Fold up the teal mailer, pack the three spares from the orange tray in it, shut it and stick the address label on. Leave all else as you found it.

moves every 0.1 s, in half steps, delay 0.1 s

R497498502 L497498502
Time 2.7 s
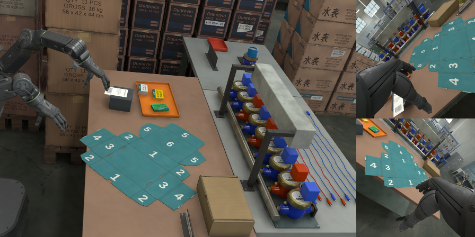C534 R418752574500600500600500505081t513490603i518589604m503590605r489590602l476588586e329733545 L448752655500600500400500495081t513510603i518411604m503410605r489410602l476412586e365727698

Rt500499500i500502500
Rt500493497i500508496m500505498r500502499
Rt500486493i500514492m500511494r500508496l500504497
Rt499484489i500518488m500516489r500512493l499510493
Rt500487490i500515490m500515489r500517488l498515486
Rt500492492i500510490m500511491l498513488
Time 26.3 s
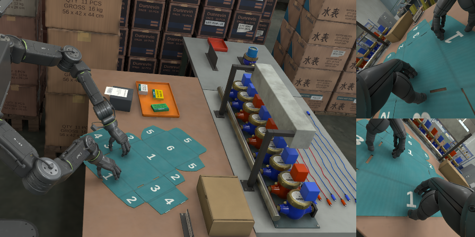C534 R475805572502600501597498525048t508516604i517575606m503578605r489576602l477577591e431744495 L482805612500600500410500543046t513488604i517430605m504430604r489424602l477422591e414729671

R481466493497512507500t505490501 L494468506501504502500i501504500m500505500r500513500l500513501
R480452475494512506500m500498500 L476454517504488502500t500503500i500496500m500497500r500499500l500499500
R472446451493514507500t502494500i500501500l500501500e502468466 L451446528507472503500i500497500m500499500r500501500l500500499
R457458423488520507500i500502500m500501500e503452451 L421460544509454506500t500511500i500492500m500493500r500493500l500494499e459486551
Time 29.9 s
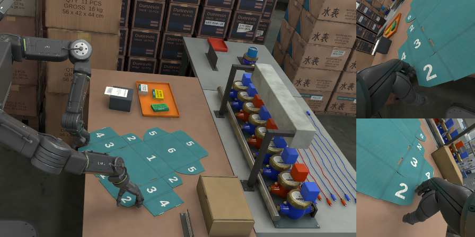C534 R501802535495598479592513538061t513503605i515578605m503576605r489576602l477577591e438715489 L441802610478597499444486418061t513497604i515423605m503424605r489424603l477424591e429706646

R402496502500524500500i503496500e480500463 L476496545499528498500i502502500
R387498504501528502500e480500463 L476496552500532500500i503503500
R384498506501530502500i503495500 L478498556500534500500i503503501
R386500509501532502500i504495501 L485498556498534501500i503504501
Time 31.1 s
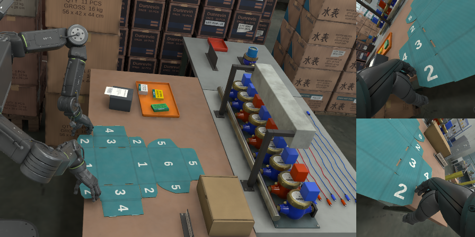C534 R459801539486598484599513491061t513503605i516577605m503576605r489576602l477577591e434718482 L438801633479597509414486451060t513497604i517425605m503424605r489424603l477424591e419700668

R477468519506492501500 L508524509e481538530
R484450524507476500500 L501524502e487536517
R488440533508464502500i506492501 Le494526513
R487440548510454501500i506493501 L499506498i505506500
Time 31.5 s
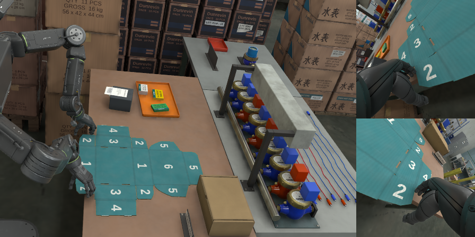C534 R454798541486598485599513491060t513503605i516576605m503576605r489576602l477577591e434718482 L440804636480597511411487457061t513497604i517423605m503424605r489424603l477424591e416705674

R487448562511448503500 L498506501e490516514
R485468575512446504500 L498506504497504502500e485516518
R486490584513444506500 Li506506501e484518519
R488516587512442509500i510495501 L498506504i506506501
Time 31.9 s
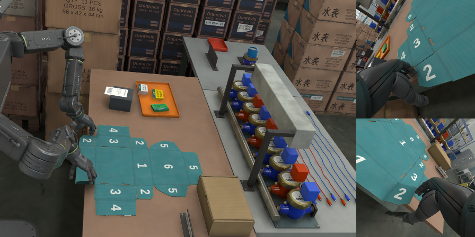C534 R454788548490599486598511514059t513503605i513574605m503576605r489576602l477577591e434712481 L440804636481598511411488457061t513497604i517423605m503424605r489424603l477424591e415707675

R489542585509442511500 Li505507501
R493572572503444512500i509498502 L500506500
R499590555498446513500i504497502
R508588540500446507500i501500501 Li501505500
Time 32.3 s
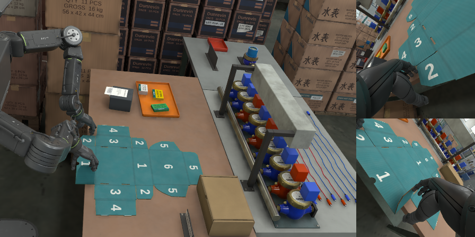C534 R453790562493599489590511543058t513503605i524571605m503576605r489576602l477577591e437713486 L440804637482598510410488458060t513497604i521425605m503424605r489424603l477424591e413708677

R505584527501450502500i499502500e511530533
R501566513500462500500i498504500 L491506494
Ri497504499 L494506490i501501501
R496532498i499509500 L497494488
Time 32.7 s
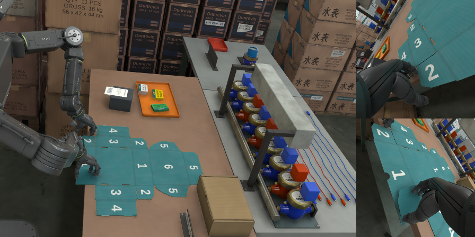C534 R455801567494599488575512565056t513503605i522567606m503576605r489576602l477577591e439718491 L441804637482598510410488458060t513497604i521426605m503424605r489424603l477424591e413708677

Ri500511500 L500478488
R497528495496500505500i501513501 L503464489497508502500i500505501
R496528493i501516500 L502452485496514500500
Ri501518500 L501442476494526499500
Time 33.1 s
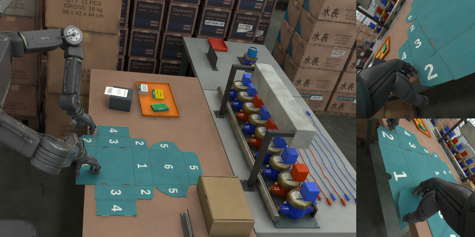C534 R455802568496599489572510568054t513503605i519565604m503574605r489576602l477577591e439718491 L440802636481598510410487458061t513497604i519424606m503424605r489424603l477424591e413707677

Ri500521500 L502436466494536499500i502505500
Ri500522500m501502501 L506438452492546498500e479472520
Ri500524499 L509448438488552500500e479492520
Ri500525498 L512468429487554501500i504506500e484514517
